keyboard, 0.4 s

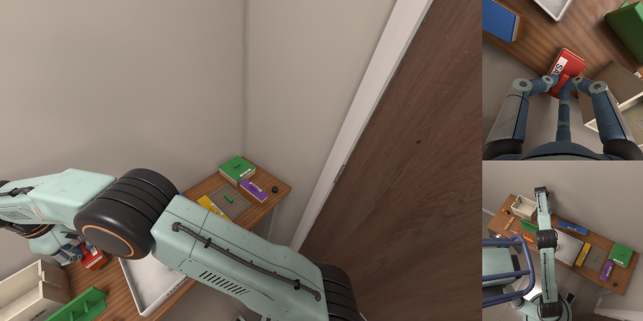R -487 542 212, 3 100 3, -61 4 -79, 6, tips 0 -15 145, 5 7 142, -6 7 142. Base. Head -45 40. Camera 635, 0 65 76, 100 0 0

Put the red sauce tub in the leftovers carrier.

> d9 r95 w2 z4 middle -1 0 1
